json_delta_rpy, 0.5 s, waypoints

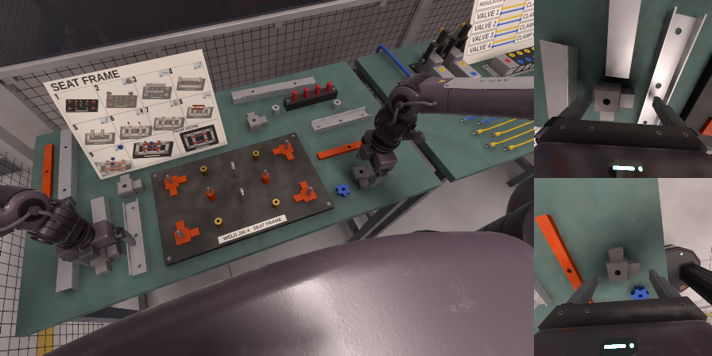R 400 -443 46, 0 0 -100, -98 19 0, 93. L 426 313 9, -1 0 -100, 10 -100 0, 110. Base. Head -20 60. Camera 118 -24 706, 47 -17 -87, -34 -94 0

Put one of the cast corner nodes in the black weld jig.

{"right": {"position": {"x": -0.2, "y": 0.0, "z": 0.1}}, "left": {"position": {"x": 0.7, "y": -0.3, "z": -11.1}, "rotation": {"roll": -0.1, "pitch": -0.4, "yaw": 0.0}}}
